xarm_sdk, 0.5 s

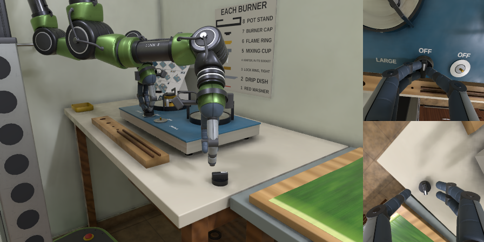R 170 -617 897, 0 0 -100, 71 70 0, 50, tips 0 -34 145, 12 33 147, -12 33 147. L 312 -193 913, 0 0 -100, -17 -99 0, 7, tips 0 12 145, 12 -11 146, -12 -12 146. Base. Camera -264 -991 1131, 65 71 -27, 73 -69 -3
right.set_servo_cartesian([169.8, -617.4, 896.8, 179.9, -0.3, 134.7])
right.set_gripper_position(338)
right.move_thumb(0.0, -34.2, 145.3)
right.move_index(11.5, 33.1, 146.5)
right.move_middle(-11.5, 33.0, 146.6)
left.set_servo_cartesian([312.4, -192.5, 913.3, -179.7, 0.0, -9.6])
left.set_gripper_position(45)
left.move_thumb(0.0, 12.2, 145.2)
left.move_index(11.5, -11.3, 146.5)
left.move_middle(-11.5, -11.9, 146.0)
base.move(0.0, 0.0, 0.0)

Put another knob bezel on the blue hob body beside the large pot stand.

right.set_servo_cartesian([169.9, -617.5, 896.9, 179.9, -0.3, 134.7])
right.set_gripper_position(342)
right.move_thumb(0.0, -34.5, 145.3)
right.move_index(11.5, 33.4, 146.5)
left.set_servo_cartesian([312.0, -191.8, 903.2, -179.7, 0.0, -9.6])
left.set_gripper_position(0)
left.move_thumb(0.0, -1.3, 139.1)
left.move_index(11.5, 1.7, 140.5)
left.move_middle(-11.5, -1.2, 141.6)
base.move(0.0, 0.1, 0.0)
